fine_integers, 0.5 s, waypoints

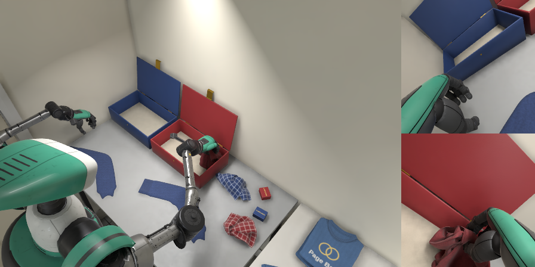R 708 -7 98, 26 0 -97, 97 0 26, 8, tips 9 40 123, 20 62 125, 4 63 125, -13 59 122, -28 59 110. L 410 515 115, 0 1 -100, -100 -6 0, 36, tips 15 -22 125, 21 -72 125, 4 -73 125, -12 -73 122, -28 -75 109. Base. Camera 0 -621 1205, 50 47 -73, 67 -74 -1
70778,-695,9797,20839,20808,2664,808,944,3972,12326,2032,6229,12531,446,6329,12539,-1265,5936,12194,-2794,5877,10959,41029,51533,11480,-22830,21497,18,3574,1498,-2164,12453,2058,-7188,12505,398,-7288,12500,-1232,-7307,12170,-2751,-7514,10886,0,0,0

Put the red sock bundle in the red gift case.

69961,-719,8705,20995,20753,2670,0,1842,6953,10852,2006,4490,11838,460,5328,12137,-1207,5435,12013,-2788,5873,10960,41015,51543,11505,-22827,21494,18,3609,1510,-2132,12458,2056,-7206,12509,387,-7262,12455,-1235,-7300,12173,-2751,-7497,10886,14,12,1
